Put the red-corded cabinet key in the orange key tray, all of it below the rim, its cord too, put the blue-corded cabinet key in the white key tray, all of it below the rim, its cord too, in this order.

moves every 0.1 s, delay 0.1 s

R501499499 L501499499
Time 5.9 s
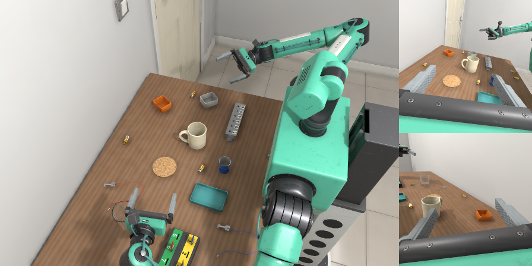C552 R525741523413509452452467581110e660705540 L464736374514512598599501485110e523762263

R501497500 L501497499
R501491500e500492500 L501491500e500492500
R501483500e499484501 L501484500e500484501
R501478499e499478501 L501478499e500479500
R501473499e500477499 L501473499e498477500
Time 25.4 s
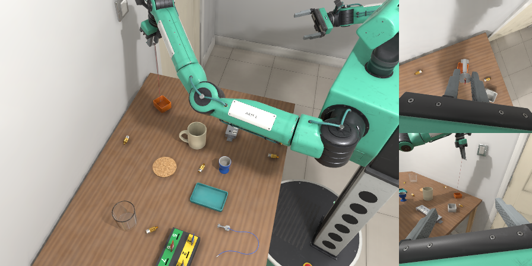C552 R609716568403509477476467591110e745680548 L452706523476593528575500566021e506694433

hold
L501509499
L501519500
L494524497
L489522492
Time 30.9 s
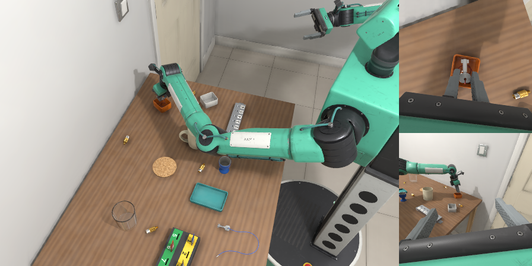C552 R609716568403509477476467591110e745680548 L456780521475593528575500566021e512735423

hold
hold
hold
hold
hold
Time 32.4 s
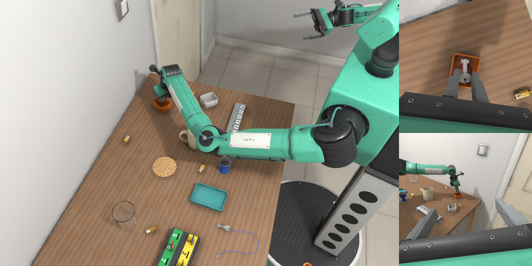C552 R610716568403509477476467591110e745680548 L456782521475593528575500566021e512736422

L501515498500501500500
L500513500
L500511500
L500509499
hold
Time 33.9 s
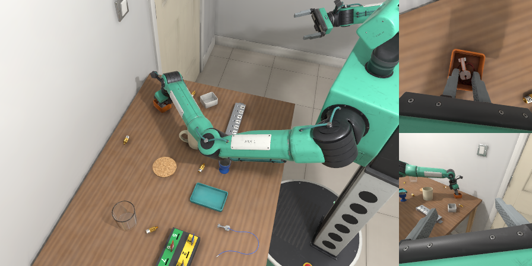C552 R609716568403509477476467591110e745680548 L457788520476593529576500565025e512738420

L505463493
L504457495
L503454495
L505455494
L504458494e494486500
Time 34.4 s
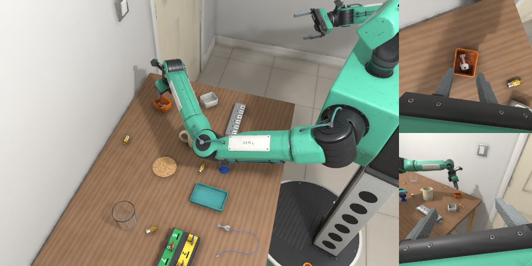C552 R610716568403509477476467591110e745680548 L460766517475593529576500565042e507731416

L503463495500499500500e496488502
L503473496
L502484497
hold
L500498499
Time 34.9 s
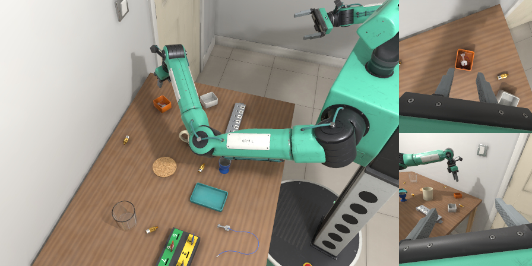C552 R610716568403509477476467591110e744680548 L461751515475593529575500566042e505727416

hold
hold
L501499498 B500499501
B497495508
B492487522
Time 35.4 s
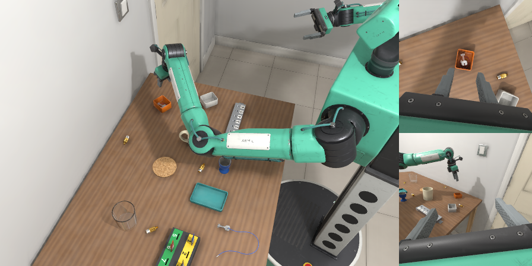C552 R609716568403509476475467591110e744680550 L461752514475593528575500567042e506726415

B488478537
B484470549
B481464559
B479460567
B478458569
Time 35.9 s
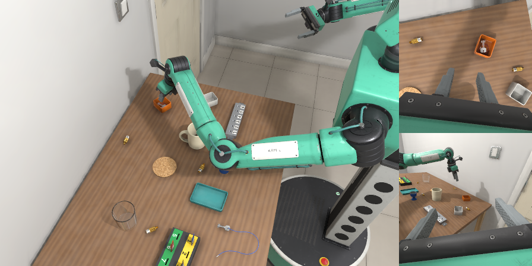C552 R600716569409509460460467585110e738680570 L464751490470593523562500578042e522726402

B479459568
B480461565
B482467556
B486474544
B491482530
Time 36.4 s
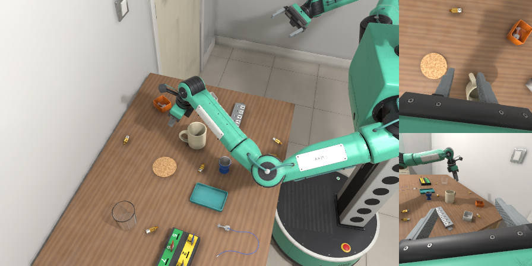C552 R588716568421509439440467573110e721680603 L474751459466593516542500591042e553727387

B495491515
hold
hold
hold
hold
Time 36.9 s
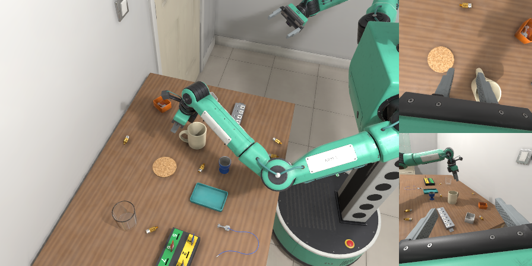C552 R586716566423509436437467571110e716680609 L476752453465593515538500592042e561727384

hold
hold
hold
hold
L505501492
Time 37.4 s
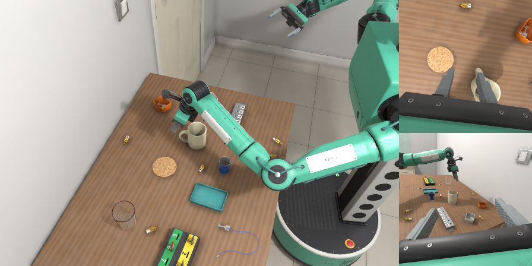C552 R586716567423509436438467571110e716680609 L476751454465593514538500592042e560726384

L510504485
L516509473500499501500
L520512464501499501500
L523515458501499501500
R501499499 L525515457
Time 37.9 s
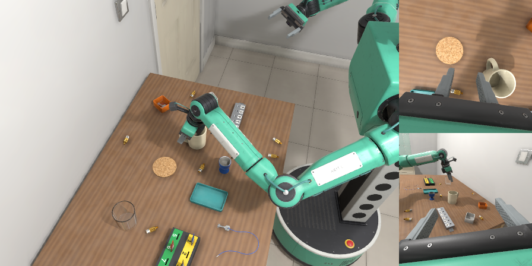C552 R586716567423509436438467571110e716680609 L485757438463592514537500593042e568733367

L525516458500499501500
L524515458
L525515457501499500500
L525515457501499500500
L524516458e533506464
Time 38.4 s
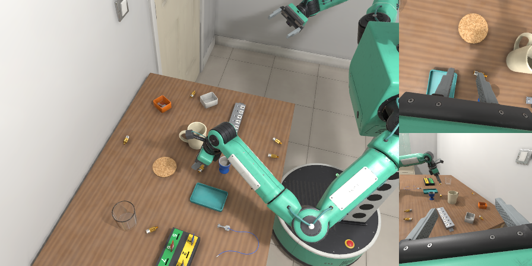C552 R586716567423509436438467571110e716680609 L499766415462591514535500594042e584738344

L524516458500499501500
L524515458
L525515457501499501500
L525515458
L525516458
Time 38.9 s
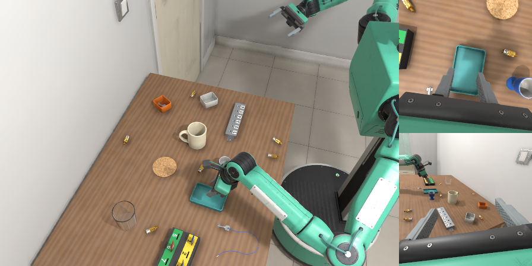C552 R586716567423509436438467571110e716680609 L511774394460590514533500594042e600738328

L523515459500498501500
L522516460501498502500
L520519464501498502500
L516521470501498502500
L508520481501498502500
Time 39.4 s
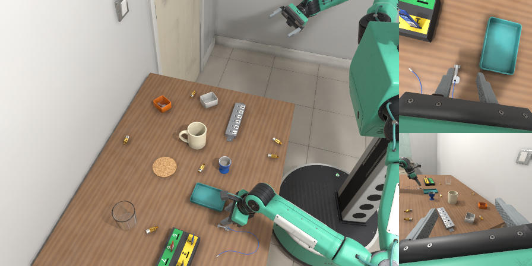C552 R586716567423509436438467571110e716680610 L523785371456589514530500595042e622727310

L501516492
L499509498500499501500
hold
hold
hold
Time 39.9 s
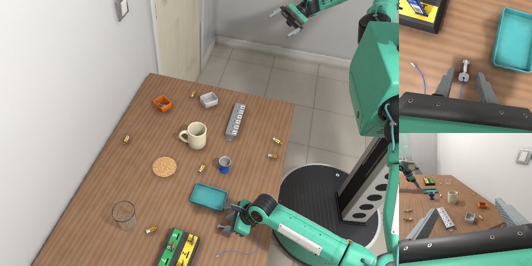C552 R586716567423509436438467571110e715680610 L523789369454588514529500596042e624727310

hold
L500502500
L500504500
L500504500
L500504500
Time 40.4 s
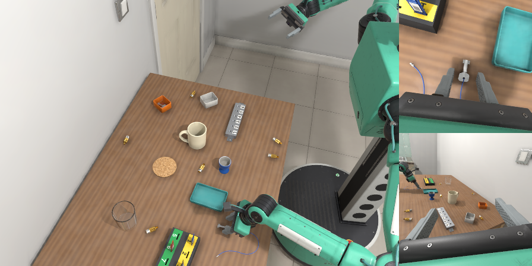C552 R586716567423509436438467571110e715680610 L523791369454588514529500596042e624728310

L500504500
L500504500
L501505500
L501505500
L501504500500500499500
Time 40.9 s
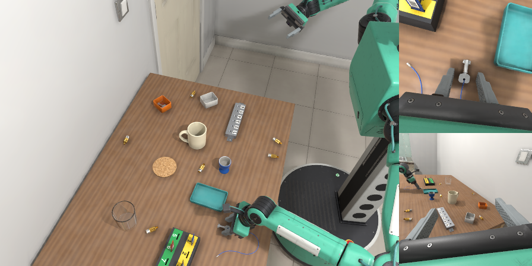C552 R586716567423509436438467571110e715680610 L522794369454588514529500596042e624730311

L501504500
L501505500
L501499500
hold
hold
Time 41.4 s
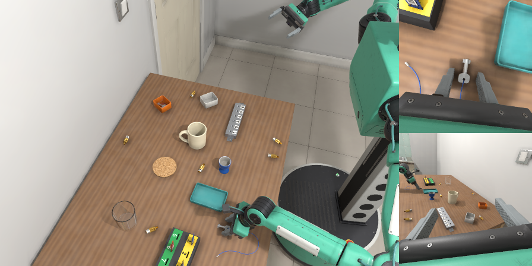C552 R586716567423509436438467571110e715680610 L522794369455588514529500596042e623730311

hold
hold
hold
L501499499500500500460
L501499499500500501460
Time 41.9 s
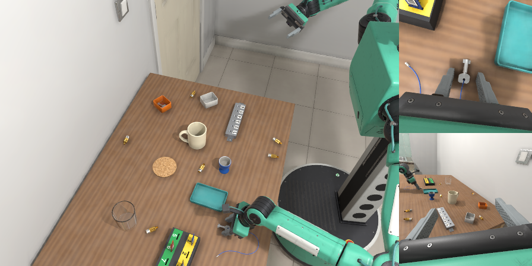C552 R586716567423509436438467571110e715680610 L523794369455588514529500596032e623730311

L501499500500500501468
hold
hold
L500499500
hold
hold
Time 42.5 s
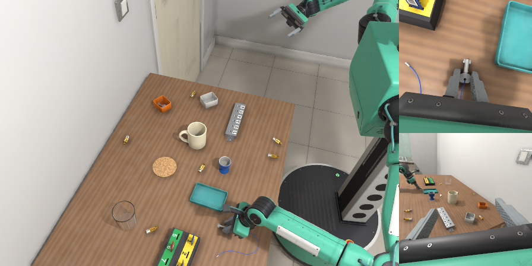C552 R586716567423509436438467571110e715680610 L522794369455588514529500596020e624730311

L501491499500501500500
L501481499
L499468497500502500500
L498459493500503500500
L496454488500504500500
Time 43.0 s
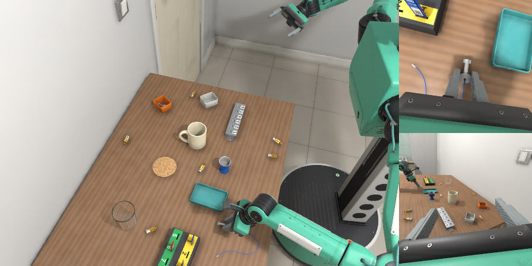C552 R586716567423509436438467571110e715680610 L522784368455588515531500595021e624724308

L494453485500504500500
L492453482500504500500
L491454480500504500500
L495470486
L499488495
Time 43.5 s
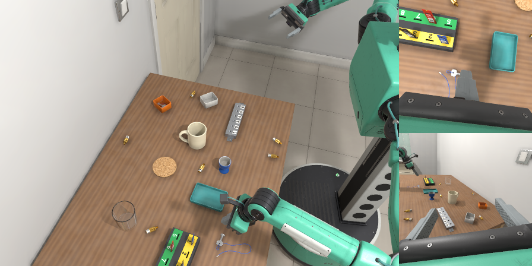C552 R586716567423509436438467571110e715680610 L518761360456588518538500593000e624715306

hold
L501499500
L501499500500500500540
L501500500500498500540
L501502500500496500532
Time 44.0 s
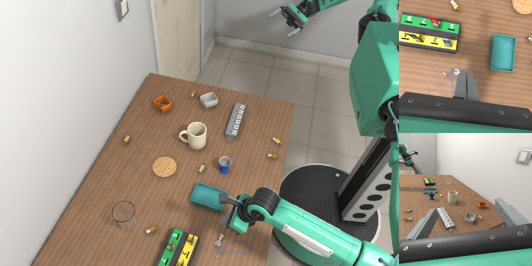C552 R586716567423509436438467571110e715680610 L518758359456588518538500593010e624714305

L500506500500492501500
L500509500500486501500
L500510501500483501500
L500510501500483501500
L500510500499483501500
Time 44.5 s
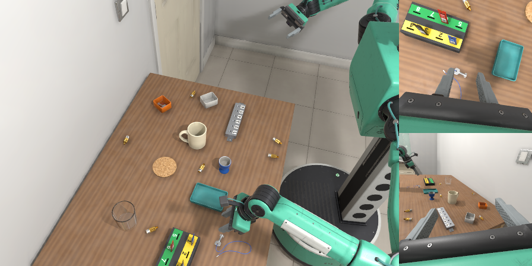C552 R586716567423509436438467571110e715680610 L517762359452588507515500599042e622718307

L500510500499482501500
L500511500500482501500
L501511500500483501500
L501509500499483501500
L501508500499482501500
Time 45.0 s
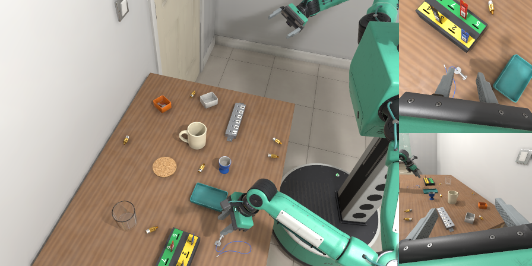C552 R586716567423509436438467571110e715680610 L517769359452587490482501598042e619726311

L501508499500482501500
L501508499500482501500
L501507500500482501500
L501507500500483501500
L502507499499483501500
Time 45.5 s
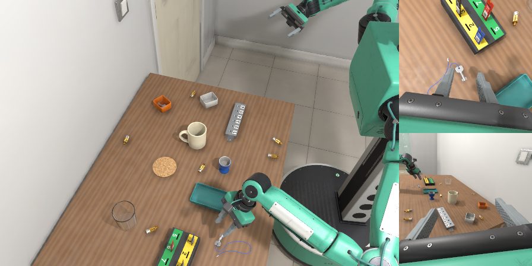C552 R586716567423509436438467571110e716680610 L517774359456586474449500586042e614735317

L502507499499482501500
L502507499500482501500
L502507499500483500500e488508512
L501513500500485500500e487502509
L500523501500488501500e490502507
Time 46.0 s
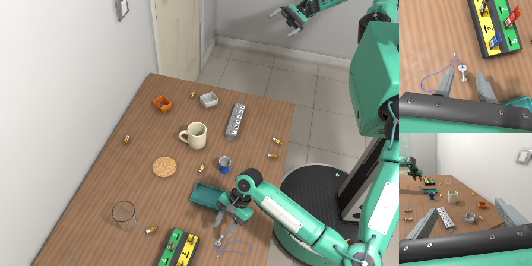C552 R586716567423509437438467571110e716680609 L518778359467586461424500565042e608740323

L500526499499490501500e492501505
L499521498500493500500e494500504
L499513498500496500500
hold
hold
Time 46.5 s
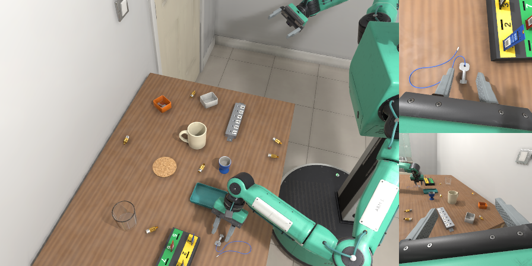C552 R586716567423509436438467571110e716680609 L517789358472585456415500553042e605741326

L501499499500500500488
L501501499
L501503499
L501504499501501500500
L501504500
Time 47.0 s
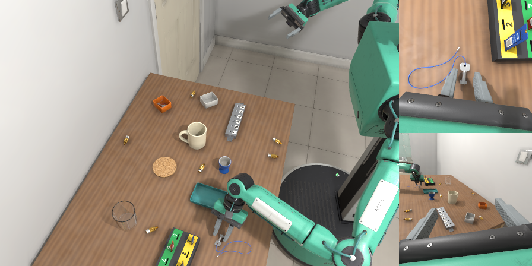C552 R586716567423509436438467571110e716680610 L517790358472585456415500553030e606741325

L501504500
L501505499
L501505499
L501504500
L501504500
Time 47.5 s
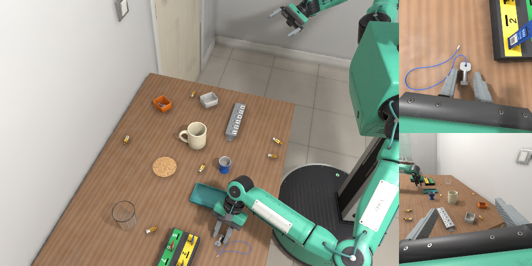C552 R586716567423509436438467571110e716680610 L517793358472586456416500554030e606742326

L501505499
L501505499
L501505500
L501499500
hold
